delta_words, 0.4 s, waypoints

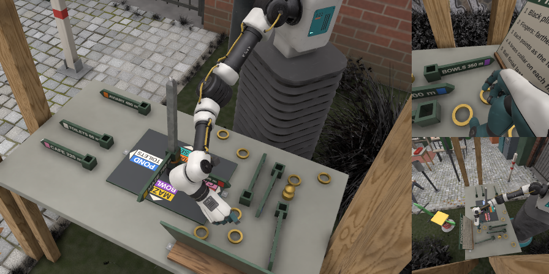R 130 1126 709, 44 85 30, 56 1 -83, 37, tips 15 11 114, 15 83 115, 6 43 74, -10 40 66, -22 39 60. Base. Camera 1187, 3 73 68, 100 -4 0

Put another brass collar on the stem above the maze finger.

R left 13 down 1 away 8 tipaway 1 tipright 2 open 1t499499500i500500500m500500501r499500500l501500500 B500500500
